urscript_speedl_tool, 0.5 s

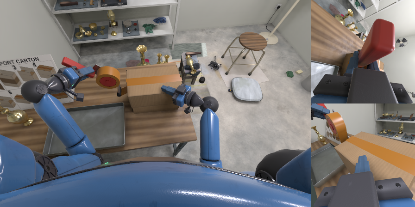R 44 581 393, -80 25 54, 56 0 83, 0. L -301 495 424, 36 50 79, 69 -71 14, 26. Base. Head 0 62. Camera 806, 0 88 47, 100 0 0

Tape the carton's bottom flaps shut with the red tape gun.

speedl(in_tool([0.002, 0.001, -0.004, 0.00, 0.00, 0.00]), a=5) # right
rq_move(255) # right
speedl(in_tool([0.091, -0.031, -0.075, 0.11, 0.09, 0.13]), a=5) # left
rq_move(255) # left
set_base([0.000, 0.000, 0.000])
set_head([0.00, 0.00])
